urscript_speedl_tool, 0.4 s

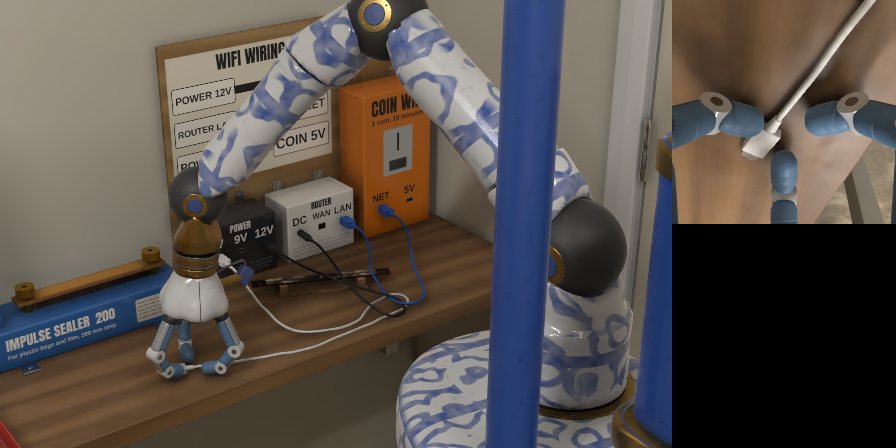R -210 784 1273, -11 99 -3, 30 1 -95, 29, tips 0 -23 132, 20 11 133, -20 11 133. Base. Camera 790, -1 41 91, 100 2 0

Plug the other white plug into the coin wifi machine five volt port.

speedl(in_tool([0.011, -0.004, 0.000, 0.00, 0.00, 0.02]), a=5)
rq_move(206)
set_thumb([0.000, 0.004, 0.000])
set_index([-0.005, -0.003, 0.000])
set_middle([0.005, -0.003, 0.000])
set_base([0.000, 0.000, 0.000])
